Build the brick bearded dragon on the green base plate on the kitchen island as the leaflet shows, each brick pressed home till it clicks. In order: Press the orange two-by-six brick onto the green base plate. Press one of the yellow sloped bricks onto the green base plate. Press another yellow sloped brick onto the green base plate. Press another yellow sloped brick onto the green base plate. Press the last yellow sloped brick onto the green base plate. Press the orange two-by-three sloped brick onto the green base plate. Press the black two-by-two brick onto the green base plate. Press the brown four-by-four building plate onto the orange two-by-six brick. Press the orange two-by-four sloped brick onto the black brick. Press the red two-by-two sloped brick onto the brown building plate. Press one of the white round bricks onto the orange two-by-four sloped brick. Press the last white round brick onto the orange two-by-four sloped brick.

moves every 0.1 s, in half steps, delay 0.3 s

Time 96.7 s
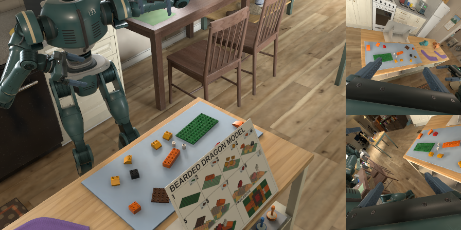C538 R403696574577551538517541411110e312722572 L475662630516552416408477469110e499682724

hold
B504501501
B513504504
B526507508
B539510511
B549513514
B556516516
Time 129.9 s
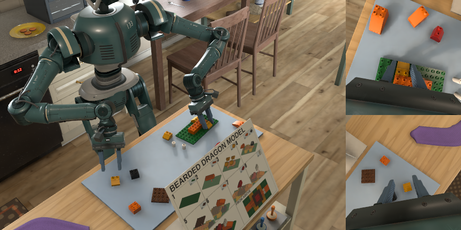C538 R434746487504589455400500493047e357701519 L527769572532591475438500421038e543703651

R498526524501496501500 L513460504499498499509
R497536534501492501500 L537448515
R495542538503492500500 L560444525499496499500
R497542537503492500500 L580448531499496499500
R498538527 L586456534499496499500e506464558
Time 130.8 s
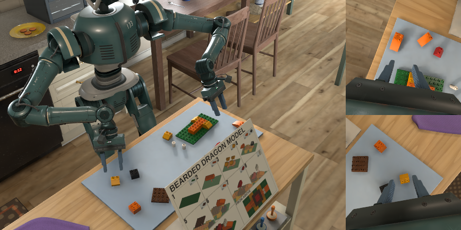C538 R433757496506590456401500486047e355705521 L543754578534591475441500419047e546694664

L577474531500496497500
L566486525
L546506516499498499500
L527518510
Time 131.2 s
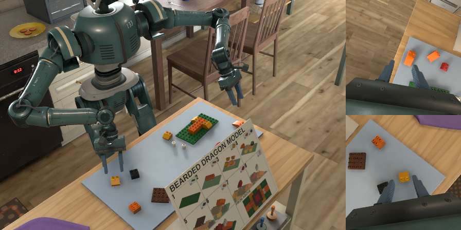C538 R433760497507590456401500485047e355706522 L562746586536590474443500418047e545689675

L511516506
L504506501
hold
hold
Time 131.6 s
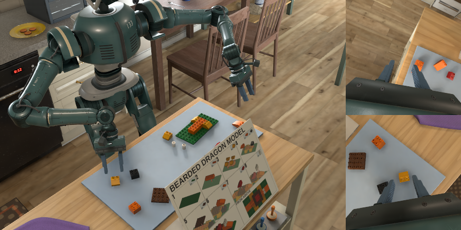C538 R433760497507590456401500485047e355706522 L572746590537589474444500417047e544688678

R500516492
R500532483
R502538482
R503534483
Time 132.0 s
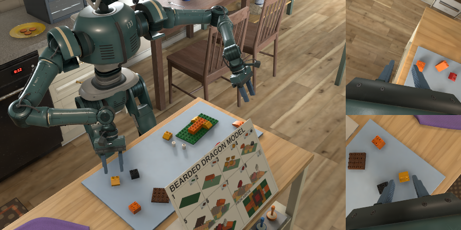C538 R433760497507590456401500485047e355706522 L573747590537589474444500417047e544688678

R503526489
R502516493
R500508494
hold
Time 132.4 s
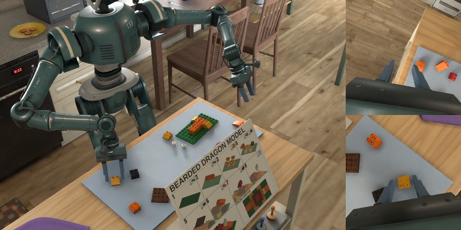C538 R433767494506590457401500485047e356708522 L573747590537589474444500417047e544688678

R500500500
R501498501500498500460
R500500500500500500460
R500500500500500500460
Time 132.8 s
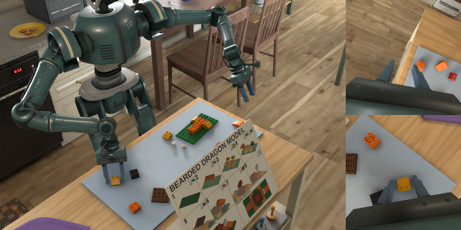C538 R433769493506590456401500485047e356709523 L573747590537589474444500417047e544688678

R500500500500500500463
hold
hold
R501496501
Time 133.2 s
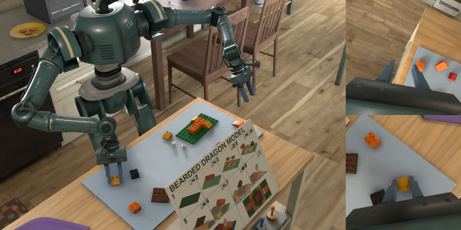C538 R433769493507590456401500485031e356709523 L573747590537589474444500417047e544688678

R508478506500498500500
R520460514500494500500
R545454535500488500500
R570462555500482500500
R587472563500478500500e571504487
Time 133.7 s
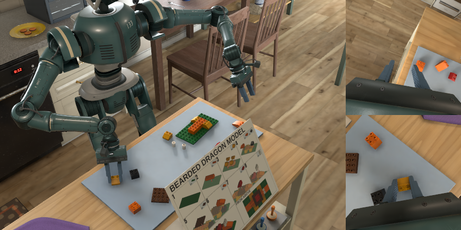C538 R434767493507590457401500484030e356708522 L573747590537589474444500417047e544688678

R591480568501476501500
R592486569500476500500
R592490572500476500500
R592490572501478499500
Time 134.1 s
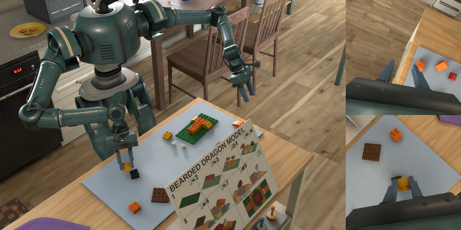C538 R447759503512590458404500473030e366708520 L573747590537589475444500417047e544688678

R594490571501478499500
R592492572500476500500
R591492571499476499500
R591490571499478499500
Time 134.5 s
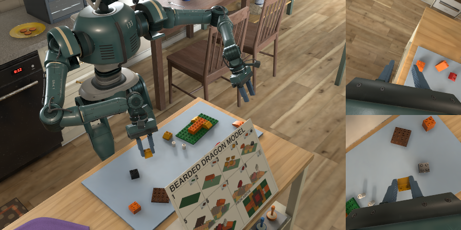C538 R467756518519590461410500457030e384711521 L573747590537589475444500417047e544688678

R592490572500478500500
R592492572500476500500
R591496571501476499500
R588500568501478499500
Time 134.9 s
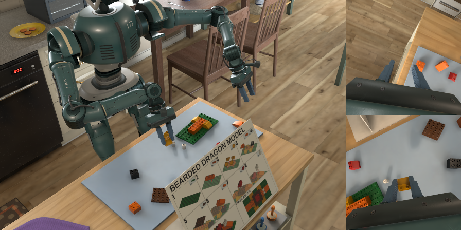C538 R489754536526590464420500441030e408711527 L573747590537589475444500417047e544688678

R583506565500480497500
R570514555499482499500
R555522542499486499500
R532528525501490499500
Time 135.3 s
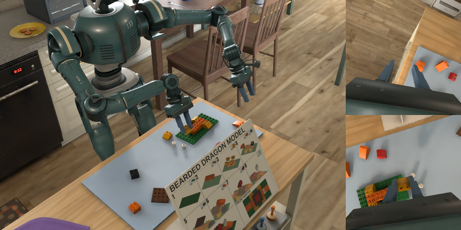C538 R505754549530590469429500429030e421710535 L573747590537589475444500417047e544688678

R513528510
R501516501
R500506500
hold
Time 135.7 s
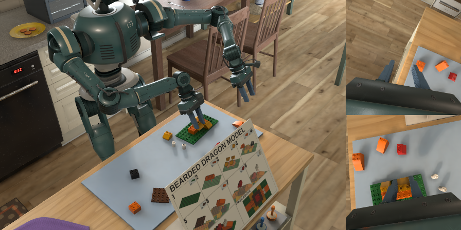C538 R517758558534590472437500422030e430710543 L573747590537589474444500417047e544688678

hold
hold
hold
hold
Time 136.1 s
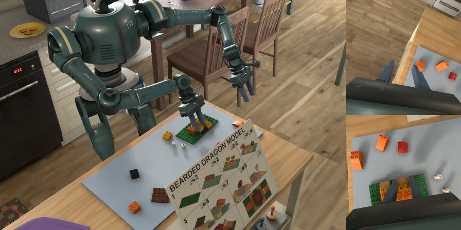C538 R517760558534590473437500422030e430711544 L573747590537589474444500417047e544688678

R501504499
R500508497
R500514500
R500520500
R500524500
R499522501
R499516501
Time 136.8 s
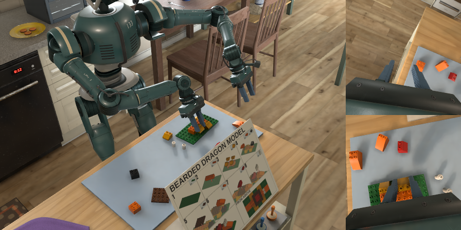C538 R518762558535590473437500422030e430712544 L573747590537589474444500417047e544688678

R500510500
hold
R500502500
hold
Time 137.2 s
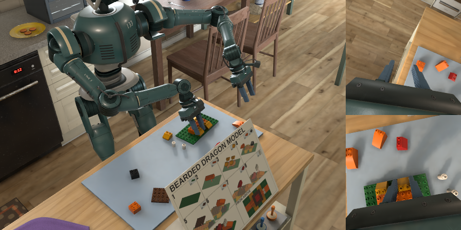C538 R517766558534590473437500422030e429714545 L573747590537589474444500417047e544688678

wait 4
R500510500
R500518500
R500524500
R500528500
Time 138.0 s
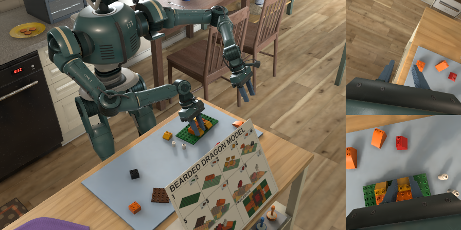C538 R517767558535590473437500422030e429714545 L573747590537589474444500417047e544688678

R500526500
R500524500
R500516500
R500506500
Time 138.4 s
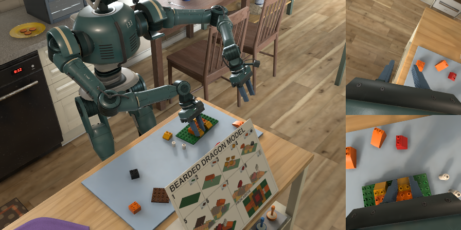C538 R517768558535589472437500422030e429715545 L572746590538589474444500417047e544688678

R500504500
hold
hold
hold
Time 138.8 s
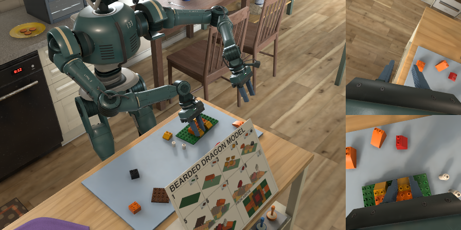C538 R517768558535590473437500422030e429715545 L573747590537589474444500417047e544689678

R500504500500500500510
R500504500500500500508
hold
hold
R500496500
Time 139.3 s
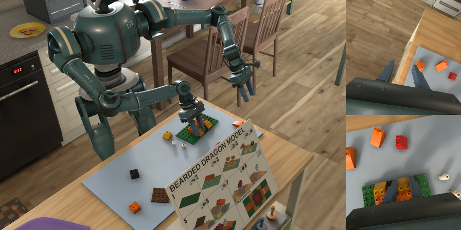C538 R517768558535590472437500422030e429715545 L573747590537589474444500417047e544688678

R497478500500496500500
R496460499499492501509
R490460498499480501500
R482470498501468501500
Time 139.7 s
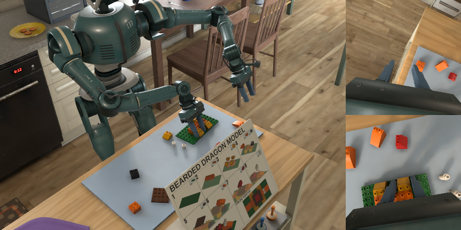C538 R517768558535590473437500422038e429715545 L573747590537589474444500417047e544688678

R475480497501462501500
R473486495500462500500
R472492497500462500500
R469494497501462501500
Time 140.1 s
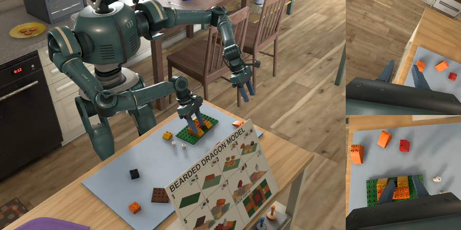C538 R515760558538590477449500414047e426711540 L573747590537589474444500417047e544688678

R468496495501462501500
R468496495501462501500
R469498497501462501500
R469496497500462500500
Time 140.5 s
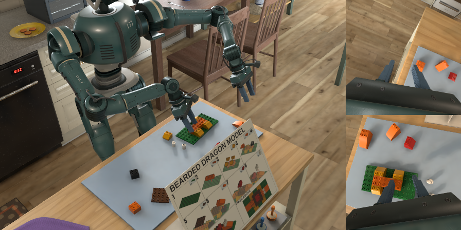C538 R509758557542590489475500403047e418710532 L573747590537589474444500417047e544688678

R468496495500462500500
R468496495501462501500
R466498497501462501500
R466498497500462500500
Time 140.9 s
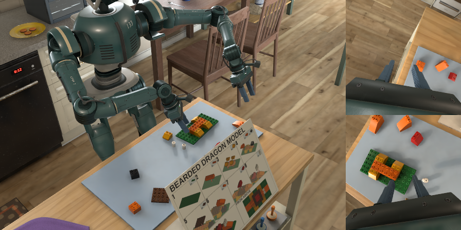C538 R502757556544590501503500400047e409708527 L573747590537589474444500417047e544688678

R465498495500462500500
R466496494501462501500
R468498495501462501500
R466498497499462501500
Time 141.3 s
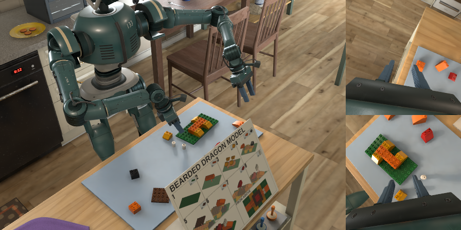C538 R495756555541590513530500405047e402707523 L573747590537589474444500417047e544688678

R465498495499462501500
R465500495500462500500
R465506498501462501500
R467512501501464501500
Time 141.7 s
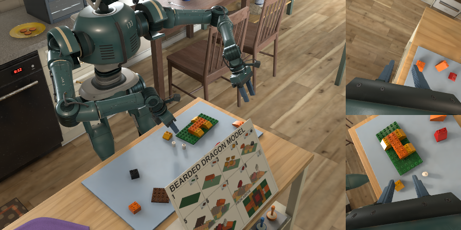C538 R488756554536590523555500417047e396705521 L573747590537589474444500417047e544688678

R477518503500472500500
R489522505500482500500
R497516506
hold
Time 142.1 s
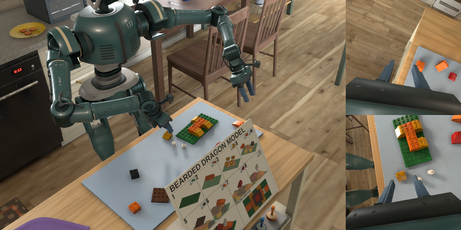C538 R481757554528590532576500435047e392705520 L573747590537589474444500417047e544688678

hold
hold
R500500500500498500500
hold
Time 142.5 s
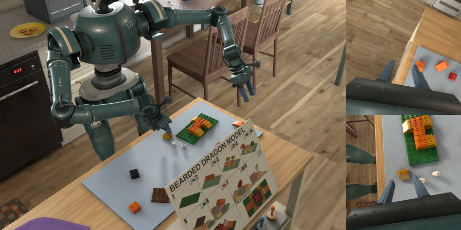C538 R479760555525590534581500441047e392706520 L573747590537589474444500417047e544688678

hold
R506514506
R511530511499500501500
R511538514
R508534511
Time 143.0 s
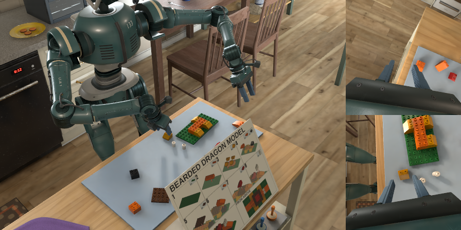C538 R479760555525590535581500442047e392706520 L573747590537589474444500417047e544688678

R506526509
R506516506
R503508503
hold
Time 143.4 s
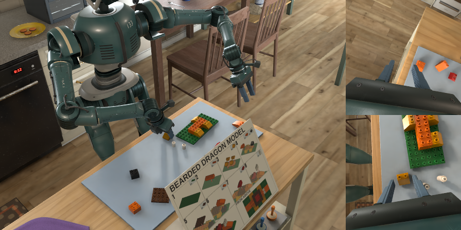C538 R481767557524591534581500442047e395710522 L573747590537589474444500417047e544688678

hold
R500500500500500500460
R500500500500500500460
R500500500500500500460
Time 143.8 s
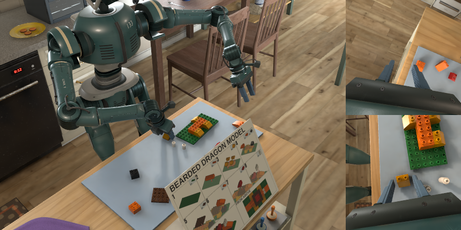C538 R482769558524591534581500442047e396711523 L573747590537589474444500417047e544688678

R500500500500500500467
hold
hold
R500498500
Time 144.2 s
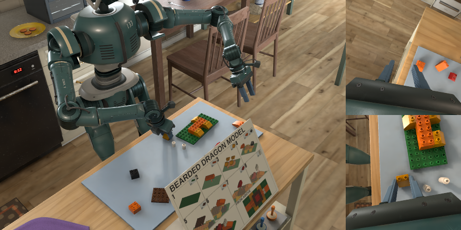C538 R482769558524591534581500442031e396711523 L573747590537589474444500417047e544688678

R503482500500506500500
R506468503500516500500
R510468504499526499500
R513474504500534500500e499486493
R515480504500538500500
R518484507500538500500
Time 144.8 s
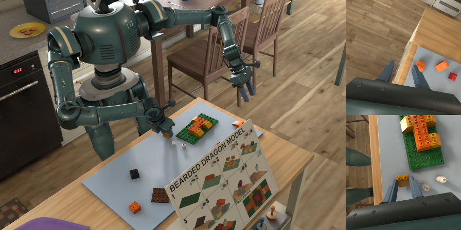C538 R483765558526591533578500438030e396709522 L573747590537589474444500417047e544688678

R520488512500536500500
R520490512499538499500
R520490512499538499500
R520492509500538500500
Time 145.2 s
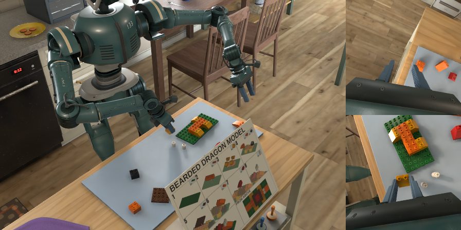C538 R486761559534591525559500420030e396707521 L573747590537589474444500417047e544689678

R521492510501538499500
R520494512500538500500
R520494512500538500500
R518492510500538500500
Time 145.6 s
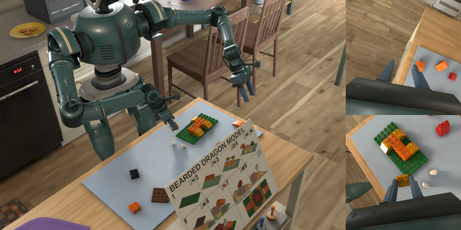C538 R490759562539591515535500406030e400708523 L573747590537589474444500417047e544689678

R520492509499538499500
R520492509499538499500
R518494510500538500500
R517494512500538500500
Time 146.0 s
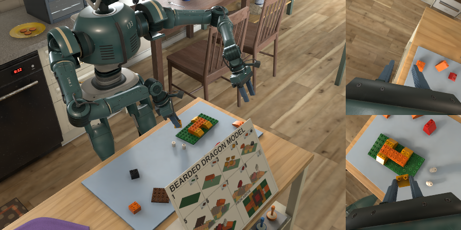C538 R494757564542591502505500400030e407710526 L573747590537589475444500417047e544689678

R517494512500538500500
R520494512500538500500
R518496510500538500500
R517500512500538500500
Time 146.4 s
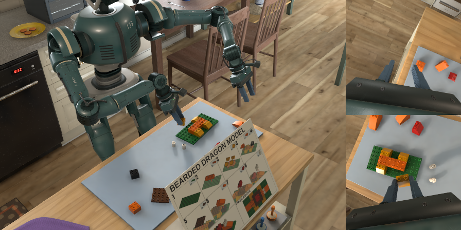C538 R498756566542591492480500402030e412712530 L573747590537589475444500417047e544689678

R515508510499536499500
R514516509499534499500
R507522504500526500500
R503524503500514500500
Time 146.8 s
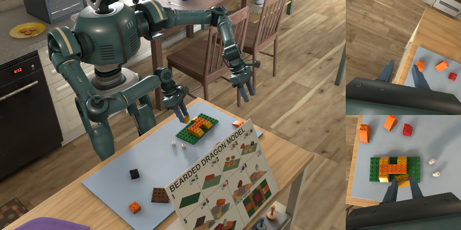C538 R502755569537591480451500413030e422714537 L573747590537589475444500417047e544689678

R500516500
hold
R500500500500500500500
hold
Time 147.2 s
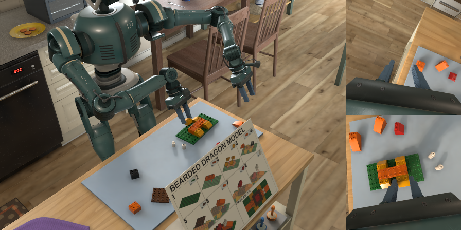C538 R503760570533591474438500422030e424716541 L573747590537589474444500417047e544689678

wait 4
R500502500
R499506499
R499514499
R499520499
R500522500
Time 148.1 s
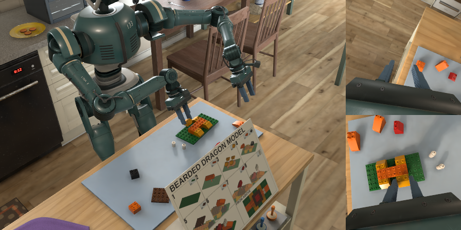C538 R503760570533590473438500422030e424716541 L573747590537589474444500417047e544689678

R501522499
R501516499
R500510500
hold
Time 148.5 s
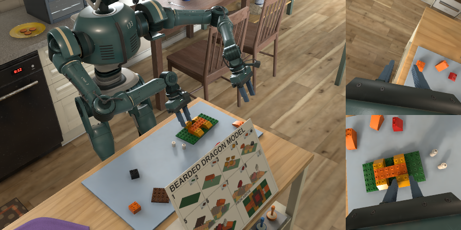C538 R503764569533590473438500422030e423718541 L573747590537589474444500417047e544689678

R500502500
hold
hold
hold
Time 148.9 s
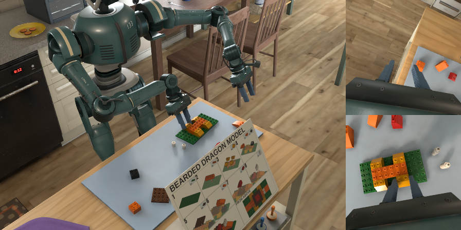C538 R503766569533590473438500422030e423719542 L573747590537589474444500417047e544689678

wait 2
R500510500
R500518500
R500524500
R500528500
R500526500
hold
R500514500501500504500
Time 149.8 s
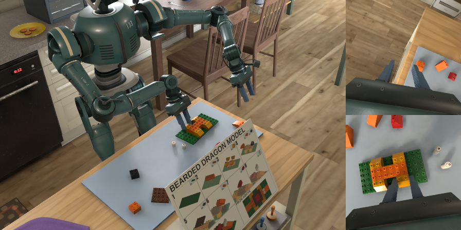C538 R503767569534590473438500422030e423719542 L573747590538589474444500417047e544689678

R500504500
R500502500
hold
hold
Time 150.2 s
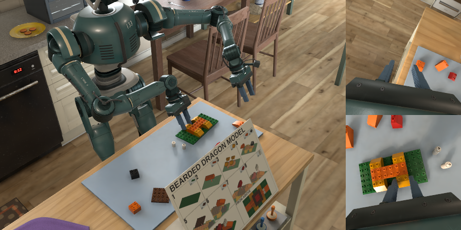C538 R503767569534590473437500422030e423719542 L573747590537589474444500417047e544689678

hold
R500502500501500501510
R499502501501500501508
hold
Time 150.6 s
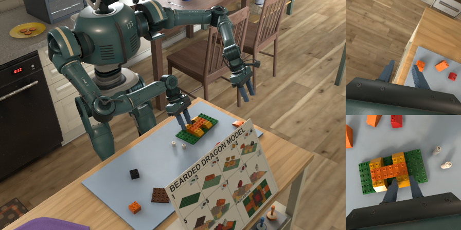C538 R503767569534590473437500422030e423719542 L573747590537589474444500417047e544689678

R500500500
R500496500 L497502497500502500500
R499476496500498500500 L489506480500508500500
R492456489500494500509 L479510462500518500500
R471450464499484499500 L471514447500526500500e506504463
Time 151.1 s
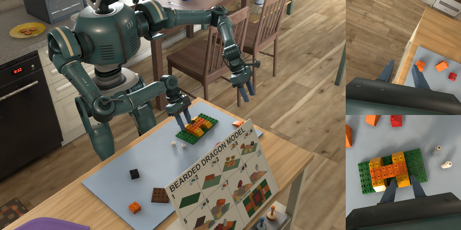C538 R503768569533591474437500422038e423719542 L573747590537589474444500417047e544689678

R447458440500474500500 L466516439501534501500
R435470421500466500500 L463514436501536501500
R430482417500464500500 L463516436501536501500
R429490418500466500500 L464518437500538500500
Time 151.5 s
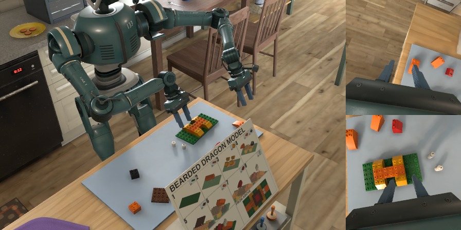C538 R501760566535590475442500419047e420716537 L569749583534589470435500424047e545690674

R429494418500466500500 L464518437500538500500
R428498417500464500500 L466518439501536501500
R426498415500464500500e387464476 L467520440501536501500
R426496415500466500500 L471524444500534500500
